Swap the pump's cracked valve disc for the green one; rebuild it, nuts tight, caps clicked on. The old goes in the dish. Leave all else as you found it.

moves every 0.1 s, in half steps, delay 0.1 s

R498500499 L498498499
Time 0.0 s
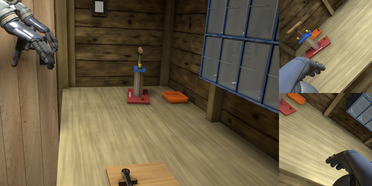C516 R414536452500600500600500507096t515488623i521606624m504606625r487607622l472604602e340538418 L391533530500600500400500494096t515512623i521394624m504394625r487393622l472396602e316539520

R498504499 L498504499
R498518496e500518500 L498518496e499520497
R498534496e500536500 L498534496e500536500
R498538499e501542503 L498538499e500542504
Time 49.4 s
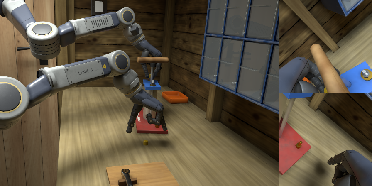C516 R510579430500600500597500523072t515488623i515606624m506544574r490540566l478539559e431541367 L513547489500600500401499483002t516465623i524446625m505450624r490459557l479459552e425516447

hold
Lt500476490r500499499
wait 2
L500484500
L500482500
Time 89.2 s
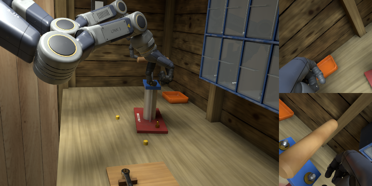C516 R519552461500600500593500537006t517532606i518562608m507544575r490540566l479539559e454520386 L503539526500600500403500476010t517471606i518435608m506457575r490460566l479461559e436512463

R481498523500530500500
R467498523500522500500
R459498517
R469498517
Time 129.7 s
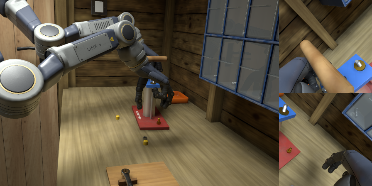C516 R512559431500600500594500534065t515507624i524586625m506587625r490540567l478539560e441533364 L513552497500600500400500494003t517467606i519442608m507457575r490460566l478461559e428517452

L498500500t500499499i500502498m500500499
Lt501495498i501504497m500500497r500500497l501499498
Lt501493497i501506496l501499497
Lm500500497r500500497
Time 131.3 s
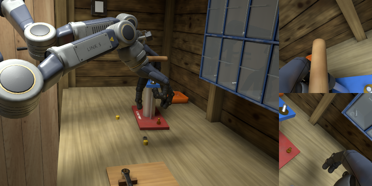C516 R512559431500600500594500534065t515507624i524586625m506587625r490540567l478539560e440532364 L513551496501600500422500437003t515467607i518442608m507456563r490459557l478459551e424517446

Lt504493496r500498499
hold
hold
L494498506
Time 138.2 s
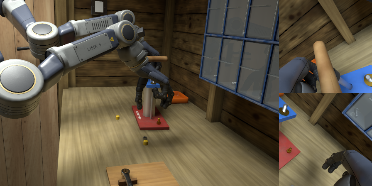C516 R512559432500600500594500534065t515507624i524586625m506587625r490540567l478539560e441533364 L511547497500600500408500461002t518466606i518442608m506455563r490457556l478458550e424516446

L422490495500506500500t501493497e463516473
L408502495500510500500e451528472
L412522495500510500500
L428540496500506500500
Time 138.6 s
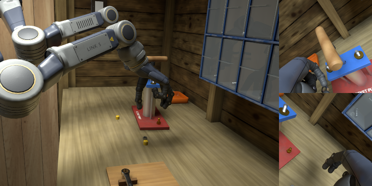C516 R512559431500600500594500534065t515507624i524586625m506587625r490540567l478539560e441532364 L493548495501600500406501466002t518466606i519443608m506455563r490457556l478458550e413522439

L450562496500504502500
L468580497e452542504
L480594495e454540508
L486600494e453540514
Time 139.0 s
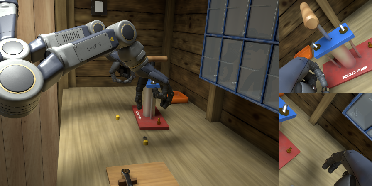C516 R512559432500600500594500534065t515507624i524586625m506587625r490540567l478539560e441532364 L485565494500600500405500468002t518466606i519443608m506455563r490457556l478458550e402532440

L486602496e457538519
L486598498e461534519
L490580498e473526517
L496560498e484516513
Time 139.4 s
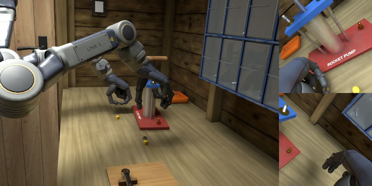C516 R512559431500600500594500534065t515507624i524586625m506587625r490540567l478539560e441533364 L483586493500600500405500468002t518466606i519443608m506455563r490457556l478458550e393539444

L498540500
L498524502
L498510500
hold
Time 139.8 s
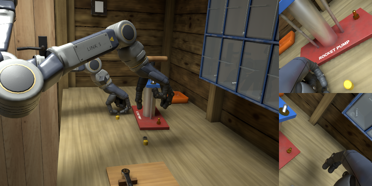C516 R512559432500600500594500534065t515507624i524586625m506587625r490540567l478539560e441532364 L483593493500600500405500468002t518466606i519443608m506455563r490457556l478458550e392541446

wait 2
Lt500497499i500504498
Lt501500500i500501500
Lt500502500i500498500
Lt500503500i500497500
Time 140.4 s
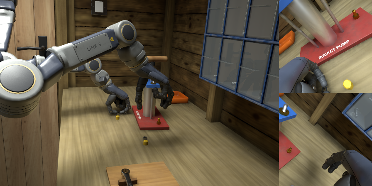C516 R512559431500600500594500534065t515507624i524586625m506587625r490540567l478539560e441532364 L483592493500600500405500468003t518467607i519442609m506455563r490457556l478458550e392541446

Lt500505501i500496499
Lt499506501i499493500m500501503r500501502l500501501
Lt500503500i499495500m500501506r500504504l501502505
Li499497500r500501505l500502504
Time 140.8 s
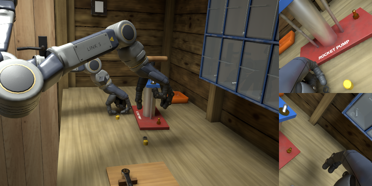C516 R512559431500600500594500534065t515507624i524586625m506587625r490540567l478539560e441532364 L483592493500600500405500468011t518472607i519436608m506456564r490457557l478459551e392541446

Lt500499499m500500506r500501503l501502506
Lm500500506r500499505
L498488500i499500500l501501504
L498470500m500500503
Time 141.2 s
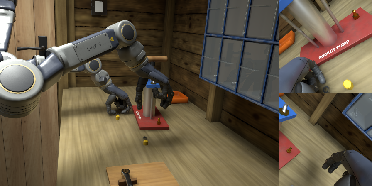C516 R512559431500600500594500534065t515507624i524586625m506587625r490540567l478539560e441532364 L483592493500600500405500468011t518472606i518435608m506457572r490459562l479461557e392541445

L498460500r500500502
L500462500
L500470502r500501501
L498480502r500501501
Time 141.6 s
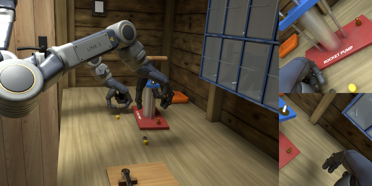C516 R512559431500600500594500534065t515507624i524586625m506587625r490540567l478539560e441532364 L483585493500600500405500468011t518472606i517435608m506457574r490459565l479461559e393539444

L498488500
L498494500
hold
hold
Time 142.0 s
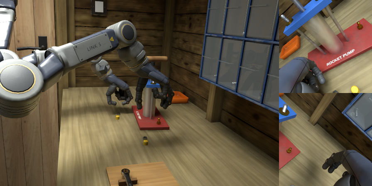C516 R512559431500600500594500534065t515507624i524586625m506587625r490540567l478539560e441532364 L483582493500600500405500468011t518472606i517435608m506457574r490460566l479461559e394539444

hold
Lt500502505i499496506m500500505r500500501
Lt500513514i498484515m499495522r500502512l501501504
Lt501526517i500470516m498473543r498488541l501499527
Lt498533512i502467509m498448545r497454554l497476547
Lt499528504i504480502m499448529r497438541l491442540
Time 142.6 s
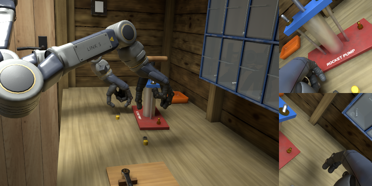C516 R512559431500600500594500534065t515507624i524586625m506587625r490540567l478539560e441532364 L483582493500600500405500468047t518490622i516410625m505445608r489459593l481464575e394539444

Lt497516499i504490498m500465509r499450516l492441519
Li503497499m500481500r500472500l497460498
Lr500488499l500482493
Lr500493499
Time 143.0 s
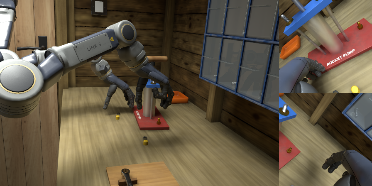C516 R512559431500600500594500534065t515507624i524586625m506587625r490540567l478539560e441532364 L483582493500600500405500468096t515511623i521395624m504397626r487398622l472402606e394539444

hold
hold
hold
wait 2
L496484500500498500500t500488501i500512501m500508500r500508500l500507503
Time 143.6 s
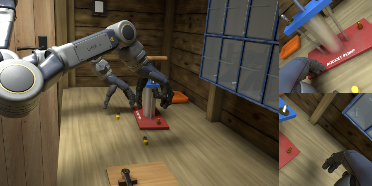C516 R512559431500600500594500534065t515507624i524586625m506587625r490540567l478539560e441532364 L483582493500600500405500468096t515512623i521394624m504394625r487393622l473398603e394539444

L496464500500496500500t500483501i500517501m500512500r500512500l500510505e511484484
L494446500500496500500t500485501i500515501m500512500r500512500l500511505e515478480
L492432498500494500500t500489500i500506500m500512500r500512500e517474479
L490414498500492500500t500498500m500506500r500509500l500504501e523466475
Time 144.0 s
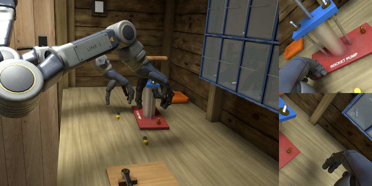C516 R512559431500600500594500534065t515507624i524586625m506587625r490540567l478539560e441532364 L482574492500600500406500465072t515496624i521411625m504406625r487406622l473409609e396535440

L490400498500490500500t500493500i500504500m500501500r500508500l500503500e529458473
L490394498500490500500t500498500m500503500r500503500e533452473
L488392498500490500500t500497500i500502500m500501500r500502500e535448475
L488392498500490500500t500492500i500504500m500504500e537446477
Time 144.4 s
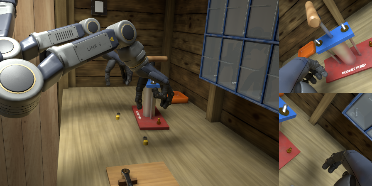C516 R512559431500600500594500534065t515507624i524586625m506587625r490540567l478539560e441532364 L481552492500600500409500459062t515490624i521415625m504411625r487414622l473413609e402525434

L492396498500490500500t500499500i500501500m500501500e537444481
L500404496500490500500t500502500m500503500
L510416496500490500500
L526436495500486502500
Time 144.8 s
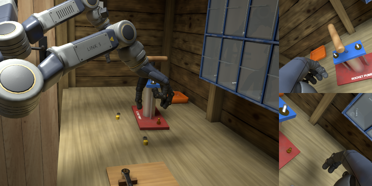C516 R512559431500600500594500534065t515507624i524586625m506587625r490540567l478539560e441532364 L480530491501600500413501451059t515489624i521416625m504414625r487415622l473413609e410513431

L542454493500480500500
L554472492500476500500
L564486492500472500500
L576498491500472498500e539476521
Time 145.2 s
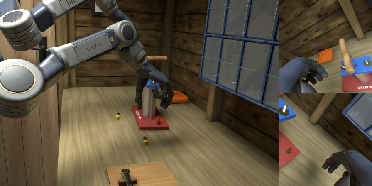C516 R512559431500600500594500534065t515507624i524586625m506587625r490540567l478539560e441532364 L490521489500600500422500438060t515491624i521416625m504415625r487415622l473413609e417507433

L580506491500472498500e541476525
L574508491500474498500
L564506492500478498500
L544504496500484498500
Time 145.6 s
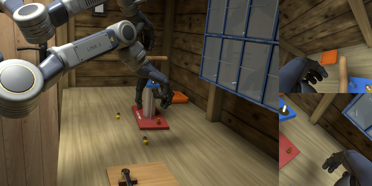C516 R512559431500600500594500534065t515507624i524586625m506587625r490540567l478539560e441532364 L508522487500600501436500423060t515491624i521416625m504415625r487415622l473413609e426502439

L526502497498492498500
L510500498498496498500
hold
L496500502500500500500
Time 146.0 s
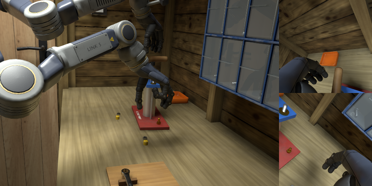C516 R512559431500600500594500534065t515507624i524586625m506587625r490540567l478539560e440533364 L513523486500600500441500419060t515491624i521416625m504415625r487415622l473413609e428501441

hold
L498500502
hold
L498506502t500502500i500498500m500499500r500499500l500499500
L498520502
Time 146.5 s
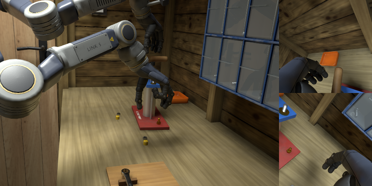C516 R512559431500600500594500534065t515507624i524586625m506587625r490540567l478539560e441532364 L513523486500600500441500419061t515491624i521415625m504415625r487415622l473413609e428501441

L496532502
L496536500r500499500
L496528500
hold
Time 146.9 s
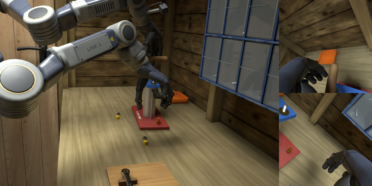C516 R512559431500600500594500534065t515507624i524586625m506587625r490540567l478539560e441532364 L513530486500600500441500419063t515492624i521414625m504414625r487414622l472412609e427505442

hold
L498498502t500495500i500504500m500504500r500504500l500505500
Li500505500m500505500r500505500l500506500
Lt500495500i500505500m500505500r500505500l500506500
Lt500496500i500505500m500505500r500505500l500506500
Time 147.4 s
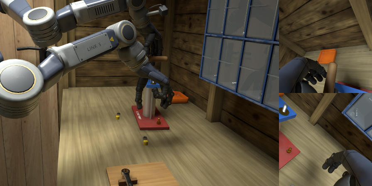C516 R512559431500600500594500534065t515507624i524586625m506587625r490540567l478539560e441532364 L513530486500600500441500419056t515489624i521418625m504418625r487417622l473417609e427506442

Lt500496500i500505500m500505500r500505500l500506500
Lt500496500i500505500m500505500r500505500l500506500
Lt500496500i500505500m500505500r500505500l500506500
Lt500496500i500505500m500505500r500505500l500506500
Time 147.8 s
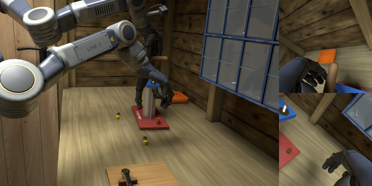C516 R512559431500600500594500534065t515507624i524586625m506587625r490540567l478539560e441532364 L513530486500600500441500419046t515485624i521423625m504424625r487423622l472424609e427506442

Lt500496500i500505500m500505500r500505500l500505500
Lt500496500i500505500m500505500r500505500l500505500
Lt500495500i500505500m500505500r500505500l500505500
Lt500501500i500499500m500505500r500505500l500505500
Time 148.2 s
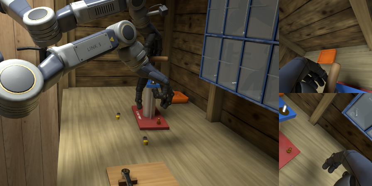C516 R512559431500600500594500534065t515507624i524586625m506587625r490540567l478539560e441532364 L513530486500600500441500419036t515481624i521428625m504430625r487429622l472431609e427506442

Li500498500m500505500r500505500l500505500
Lm500505500r500505500l500505500
Lt500501500m500505500r500505500l500505500
Lm500505500r500505500l500505500
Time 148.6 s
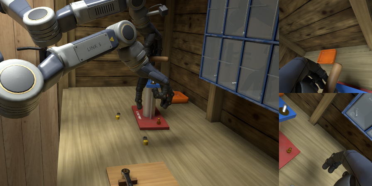C516 R512559431500600500594500534065t515507624i524586625m506587625r490540567l478539560e441532364 L513530486500600500441500419035t515482624i521427626m504436625r487435622l472437609e427506442

Lm500505500r500505500l500505500
Lm500505500r500505500l500505500
Lm500505500r500505500l500505500
Lm500506500r500505500l501505500
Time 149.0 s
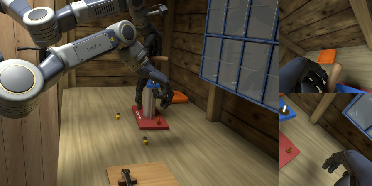C516 R512559431500600500594500534065t515507624i524586625m506587625r490540567l478539560e441532364 L513530486500600500441500419032t515482625i521427626m504442626r487441622l472443609e427506442

Lm500506500r500505500
Lt500496500i500501500m500501500r500501500l500499500
Lt500491499i500504500m500501499r500497500l500493500
Lt500489498i500505499m500501498
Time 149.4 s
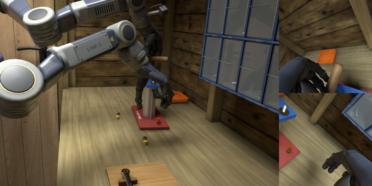C516 R512559431500600500594500534065t515507624i524586625m506587625r490540567l478539560e441532364 L513530487500600500441500419029t515481625i521428626m504446626r487446622l472446609e427506442

Lt500493499i500503499
Lt500493499i500504499m500506498r500501500l500501500
Lt500493499m500507498l500502500
Lt500492499i500504500
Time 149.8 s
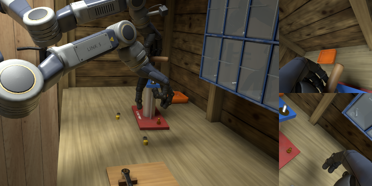C516 R512559431500600500594500534065t515507624i524586625m506587625r490540567l478539560e441532364 L513531486500600500441500419023t516476624i521432625m504445626r487443622l472441609e427506442

Lt499491499m501507497
Lt499490499i500504500m501507497r500501500l500501500
Lt499489498i500504499m501508496r500502500
Ll500501500
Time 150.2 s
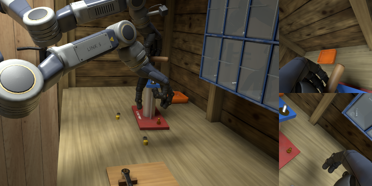C516 R512559431500600500594500534065t515507624i524586625m506587625r490540567l478539560e441532364 L513530486500600500441500419021t516476625i521434625m504446626r487445622l472443609e427506442

Lm501509496r500501500
hold
L496482502t500489497
L496460502e510472498
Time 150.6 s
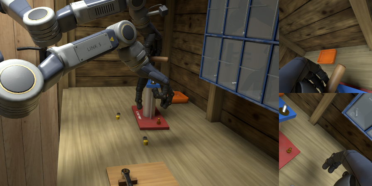C516 R512559431500600500594500534065t515507624i524586625m506587625r490540567l478539560e441533364 L513530486500600500441500419020t515476625i521435625m504446626r487446622l472443609e427505442

L498446502t500488497e512464498
L496444498t499487497i500503499e512466500
L496444500m500510495
L498444502
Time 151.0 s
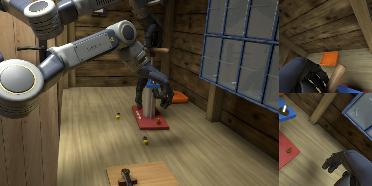C516 R512559431500600500594500534065t515507624i524586625m506587625r490540567l478539560e441532364 L513519486500600500441500419020t515475624i521435624m504446626r487446622l472443609e429498441

L498454502t500487497
L496468502
L496476502
L498478502
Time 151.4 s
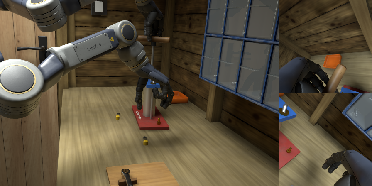C516 R512559431500600500594500534065t515507624i524586625m506587625r490540567l478539560e440532364 L513511486500600500441500419020t515475624i521435624m503446626r487446622l472443609e430494442

L498476500
L496476500
L496476502
L496476502
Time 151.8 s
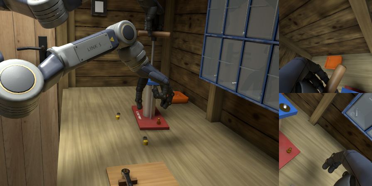C516 R512559431500600500594500534065t515507624i524586625m506587625r490540567l478539560e440532364 L513506486500600500441500419020t515475624i521435624m503446626r487446622l472443609e431491442

L498474502
L498476502
L496476502e502482502
L496476502e502482502
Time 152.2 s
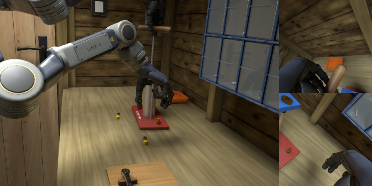C516 R512559431500600500594500534065t515507624i524586625m506587625r490540567l478539560e440533364 L513502486500600500441500419020t515475624i521435624m503446626r487446622l472443609e432488443

L496482500e504486504
hold
hold
hold
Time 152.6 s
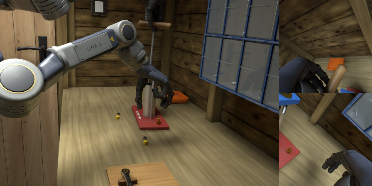C516 R512559431500600500594500534065t515507624i524586625m506587625r490540567l478539560e440532364 L513499486500600500441500419020t515475624i521435624m503446626r487446622l472443609e432486443

hold
hold
hold
hold
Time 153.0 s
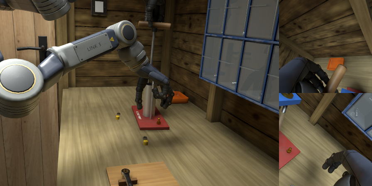C516 R512559431500600500594500534065t515507624i524586625m506587625r490540567l478539560e440532364 L513499486500600500441500419020t515475624i521435624m503446626r487446622l472443609e432486443

L496496502
hold
hold
L486498504t499487497i500503500m502511495
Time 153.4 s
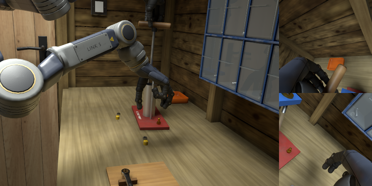C516 R512559431500600500594500534065t515507624i524586625m506587625r490540567l478539560e440532364 L513499486500600500441500419020t515475624i521435624m503446626r487446622l472443609e432486443

L474496503
L462496503
L450496506
L440496508
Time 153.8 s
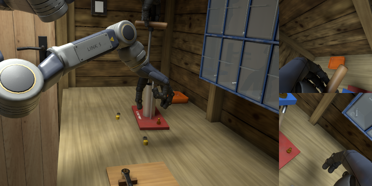C516 R512559431500600500594500534065t515507624i524586625m506587625r490540567l478539560e440532364 L507499487500600500441500419019t515475624i521436625m504446627r487446622l472443609e429489439

L434498510e473514473
L431504514
R498496504 L435510520
R498486512500496500500 L443518528
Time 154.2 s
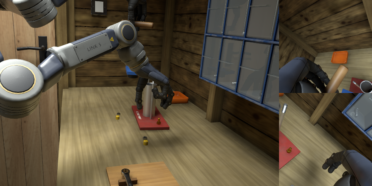C516 R512559431500600500594500534065t515507624i524586625m506587625r490540567l478539560e441532364 L493500489501600500441500419019t515475624i521436625m504446627r487446622l472443609e422494433

R497476524500490500500 L449528534
R499462536500486500500 L457538543
R498450546500482500500 L460544549e494528504
R498444562500476500500 L464548553e496528506
